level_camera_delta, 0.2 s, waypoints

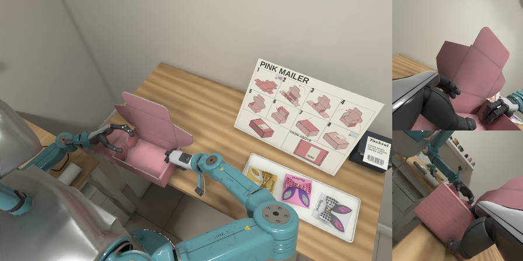R -130 842 403, -31 92 26, -82 -39 42, 18, tips 16 33 123, 22 66 125, 4 66 125. L -321 789 476, 87 21 -44, -47 15 -87, 58, tips 19 -12 125, 21 -84 126, 5 -85 125. Base. Camera 873, -5 83 55, 100 6 0

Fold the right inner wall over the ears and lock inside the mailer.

R499499500500499500485t501514495i499491497m501494498 L500503499499500500502t496502500i500500500m499501500 B500500500
